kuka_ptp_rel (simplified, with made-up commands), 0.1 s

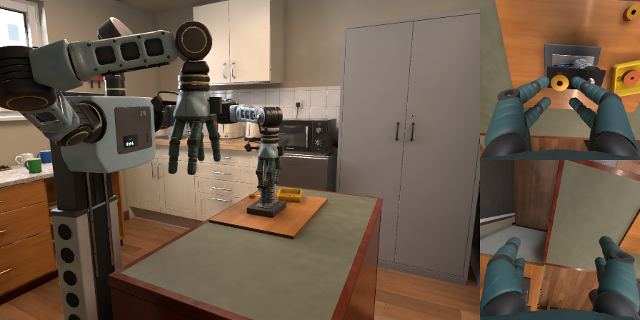R joints 128 59 -113 90 -71 101 119, 481 -339 1144, 0 0 -100, 0 100 0, 112, tips 19 -66 131, 19 66 131, -19 66 131, -19 -66 131. L joints 93 32 -94 82 -87 88 130, 538 142 990, 0 -1 -100, 18 98 -1, 31, tips 19 24 131, 19 -23 131, -19 -23 131, -19 23 131. Torso joints 720. Base. Camera 730 -905 1253, -27 95 -18, 96 27 -1

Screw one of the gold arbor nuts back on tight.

L: GRIP(30.3)
